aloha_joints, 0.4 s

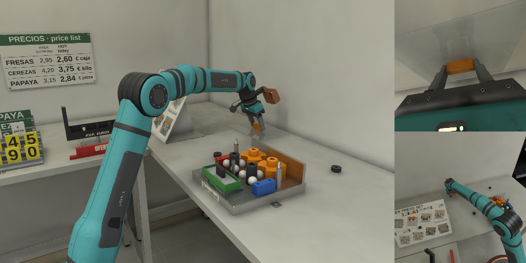R joints -46 23 76 -10 61 27, 717 626 34, 35 14 -93, -37 93 0, 60. Camera 341 -631 446, 7 94 -32, 100 -9 -3
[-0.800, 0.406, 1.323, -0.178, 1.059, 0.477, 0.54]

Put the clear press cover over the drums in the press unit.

[-0.753, 0.271, 1.381, -0.154, 1.125, 0.411, 0.45]
